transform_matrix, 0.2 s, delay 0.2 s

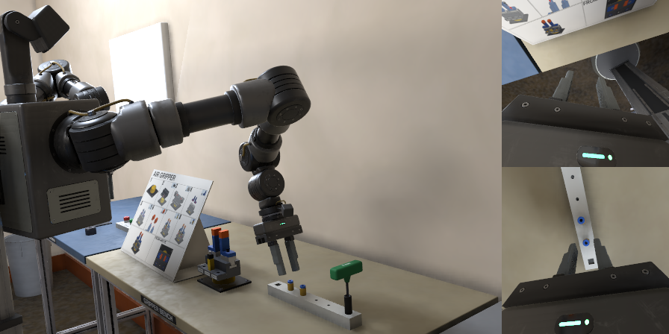R 449 -410 79, -9 -31 -95, -97 25 0, 31. L 370 183 227, 0 0 -100, -71 -70 0, 44. Base. Camera -523 -1140 500, 76 64 -14, 64 -77 -7
right matrix: -0.238 -0.968 -0.085 0.449 -0.915 0.253 -0.314 -0.410 0.326 0.003 -0.945 0.079; gripper: 0.031
left matrix: 0.705 -0.710 -0.003 0.370 -0.710 -0.705 0.000 0.183 -0.002 0.002 -1.000 0.227; gripper: 0.044
base: 0.000 0.000 0.000

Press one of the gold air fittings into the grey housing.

right matrix: -0.240 -0.967 -0.081 0.449 -0.915 0.253 -0.315 -0.412 0.326 -0.001 -0.946 0.077
